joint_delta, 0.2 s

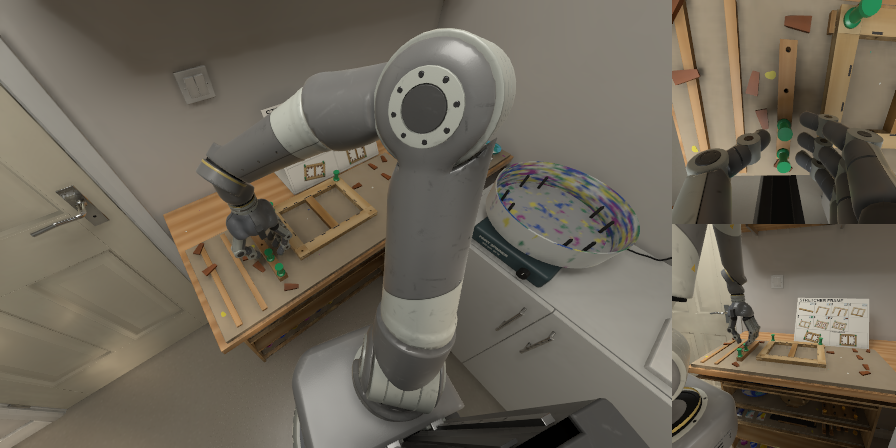R joints 32 18 65 120 -42 64 104, 451 172 95, 2 -5 -100, 27 -96 6, 35, tips 0 -30 176, 30 28 178, 0 28 178, -30 28 178. Torso joints 707. Camera 11 130 690, 59 -22 -78, -35 -94 0

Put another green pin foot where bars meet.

R488510488506491486515501t500500500i500500501m500500500r500500501
